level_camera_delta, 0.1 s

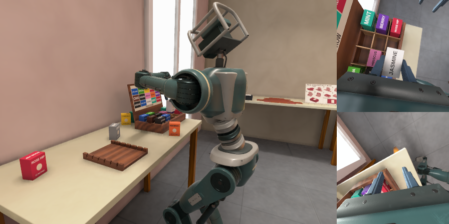R 213 253 1526, 0 100 1, 76 0 -65, 51. L 22 221 1350, 23 86 45, 90 -1 -43, 43. Base. Camera 405, 0 22 98, 100 -2 0

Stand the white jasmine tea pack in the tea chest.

L499521501501500501499 B500500500
